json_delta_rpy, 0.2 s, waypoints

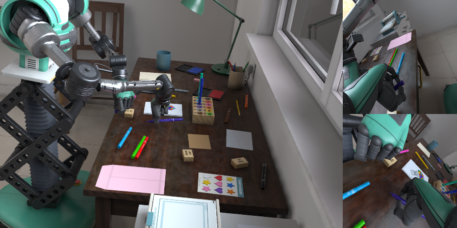R 484 -91 26, 4 -11 -99, -22 97 -11, 0, tips 19 35 106, 19 55 107, 7 45 62, -10 43 56, -22 42 51. L 328 -80 49, -5 -8 -100, -49 87 -5, 1, tips 19 -35 107, 19 -58 106, 7 -46 62, -10 -43 56, -22 -41 51. Base. Camera 570 -1510 780, -2 90 -44, 100 6 8

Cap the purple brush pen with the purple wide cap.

{"right": {"position": {"x": 0.0, "y": 4.6, "z": -19.2}, "rotation": {"roll": 5.3, "pitch": 2.6, "yaw": 2.1}, "thumb": {"thumb_x": 2.3, "thumb_y": 19.9, "thumb_z": -11.6}, "index": {"index_x": 4.9, "index_y": -20.6, "index_z": -17.6}, "middle": {"middle_x": 0.0, "middle_y": -0.8, "middle_z": 0.5}, "ring": {"ring_x": -0.1, "ring_y": 0.2, "ring_z": -0.1}, "little": {"little_x": 0.3, "little_y": 0.0, "little_z": -0.1}}, "left": {"position": {"x": 43.0, "y": -35.2, "z": -13.3}, "rotation": {"roll": 4.7, "pitch": -2.9, "yaw": -12.9}, "grip": 0.00, "thumb": {"thumb_x": 0.6, "thumb_y": -8.7, "thumb_z": -4.4}, "index": {"index_x": 1.2, "index_y": 8.4, "index_z": -4.3}, "middle": {"middle_x": 0.0, "middle_y": 1.0, "middle_z": 0.8}, "ring": {"ring_x": -0.2, "ring_y": 0.8, "ring_z": 0.4}, "little": {"little_x": 0.5, "little_y": -0.1, "little_z": 0.3}}, "base": {"forward": -0.1, "left": -0.1, "turn_left": 0.0}}
